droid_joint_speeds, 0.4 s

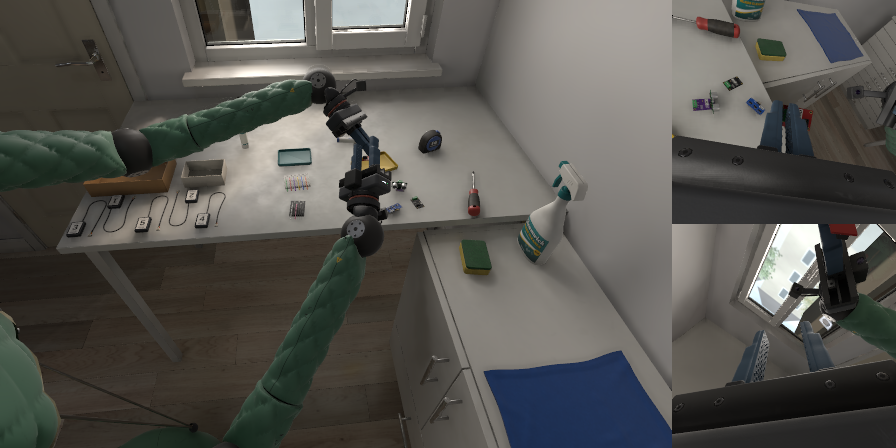R joints 16 2 -9 105 -93 26 -115, 855 -59 263, 72 58 39, -22 72 -66, 38. L joints 54 21 -44 73 -86 71 -41, 944 -8 182, 3 -84 -54, -95 -19 25, 6. Torso joints 782. Camera 310 -466 746, 50 45 -74, 68 -74 1

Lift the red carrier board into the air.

[0.00, 0.00, 0.00, 0.00, 0.00, 0.00, 0.00, 0.65, -0.04, -0.08, 0.27, -0.02, 0.50, 0.14, -0.10, 1.00, 0.000]
